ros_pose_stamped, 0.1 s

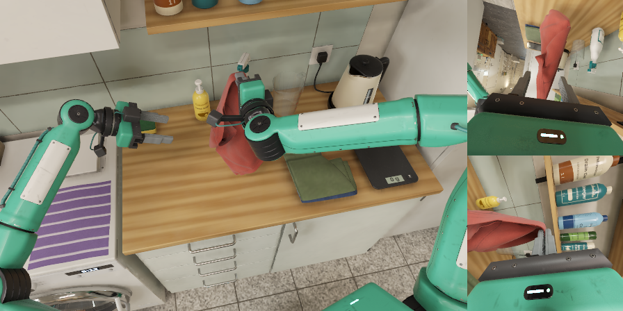R 666 -49 1349, 99 -4 -16, 16 -1 99, 3. L 668 152 1233, 0 -87 -50, 100 0 0, 60. Base. Camera 118 116 1871, 54 -14 -83, -28 -96 -2
right_pose: {position: {x: 0.6661, y: -0.0490, z: 1.3495}, orientation: {x: 0.552, y: 0.525, z: 0.449, w: 0.467}}
right_gripper: {position: 0.0030}
left_pose: {position: {x: 0.6677, y: 0.1515, z: 1.2334}, orientation: {x: 0.613, y: 0.610, z: -0.355, w: 0.354}}
left_gripper: {position: 0.0597}
base: {forward: 0.0000, left: 0.0000, turn_left: 0.000}

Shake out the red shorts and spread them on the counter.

right_pose: {position: {x: 0.6660, y: -0.0491, z: 1.3498}, orientation: {x: 0.552, y: 0.525, z: 0.450, w: 0.467}}
right_gripper: {position: 0.0000}
left_pose: {position: {x: 0.6676, y: 0.1515, z: 1.2335}, orientation: {x: 0.613, y: 0.611, z: -0.355, w: 0.354}}
